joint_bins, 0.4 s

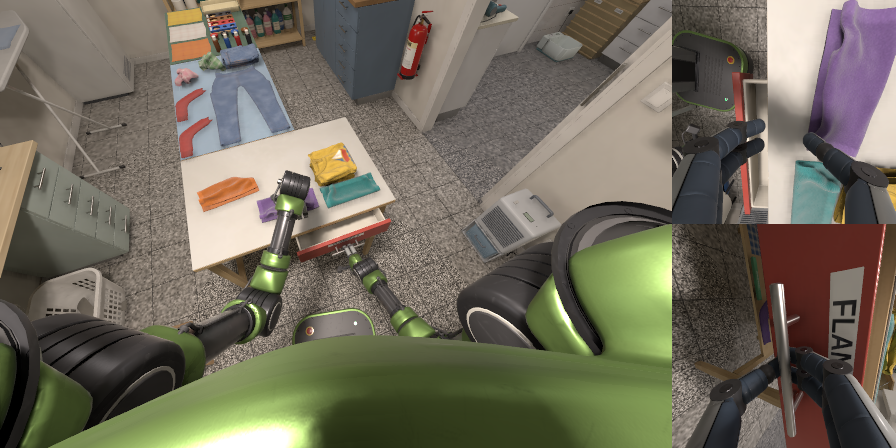R joints -19 -17 83 -3 -46 8, 446 -114 721, 84 19 -50, 49 11 86, 0, tips 0 -3 143, 12 2 144, -12 2 144. L joints -23 11 100 -20 -78 -149, 554 59 941, -3 0 -100, 99 17 -3, 41, tips 0 29 145, 12 -28 147, -12 -28 147. Torso joints 698. Base. Head -9 63. Camera 98 -10 1683, 45 -7 -89, -15 -99 0

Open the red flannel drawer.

124 115 138 127 127 133 0 128 128 128 128 128 128 128 128 128 128 128 128 128 128 128 82 128 128 128 128 128 128 128 128 128 128 128 128 128 128 128
